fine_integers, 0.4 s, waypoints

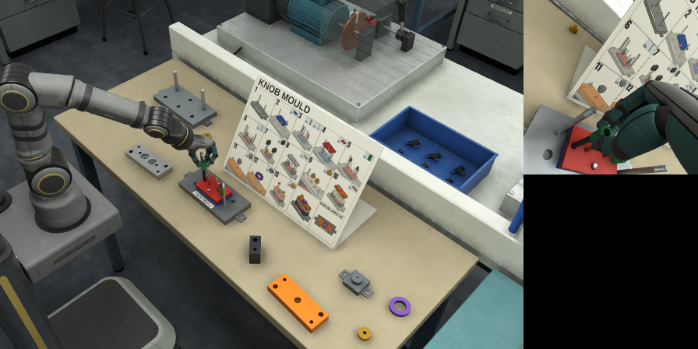R 396 -208 109, 0 0 -100, 94 -35 0, 8, tips 12 26 105, 18 46 106, 3 46 105. Base. Camera -242 -1083 1151, 49 50 -71, 72 -70 0
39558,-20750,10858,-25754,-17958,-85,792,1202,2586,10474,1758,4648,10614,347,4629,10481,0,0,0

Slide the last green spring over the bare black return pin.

39638,-20576,9973,-25767,-17986,-576,0,1281,3521,10241,1764,3853,10404,369,4392,10370,2,3,-1
